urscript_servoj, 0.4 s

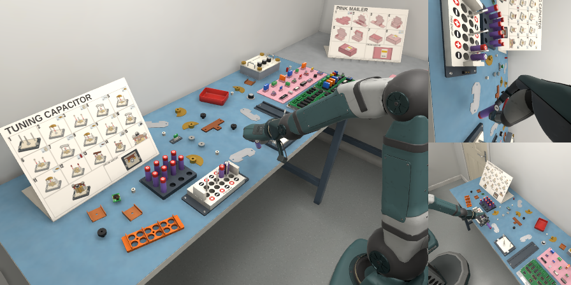R joints 30 11 126 -9 -55, 517 -284 116, 12 -64 -76, 98 19 0, 6, tips 15 32 125, 15 61 126, 6 43 71. Torso joints 564. Base. Camera 183 582 797, 40 -69 -60, -85 -52 3
servoj([0.5202, 0.1838, 2.1917, -0.1529, -0.9600])
rq_move(239)
set_thumb([0.015, 0.032, 0.125])
set_index([0.015, 0.061, 0.126])
set_middle([0.006, 0.043, 0.071])
set_torso([0.564])
set_base([0.000, 0.000, 0.0000])

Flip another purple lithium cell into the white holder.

servoj([0.5060, 0.1388, 2.2005, -0.1466, -0.9907])
rq_move(255)
set_thumb([0.015, 0.034, 0.124])
set_index([0.015, 0.059, 0.125])
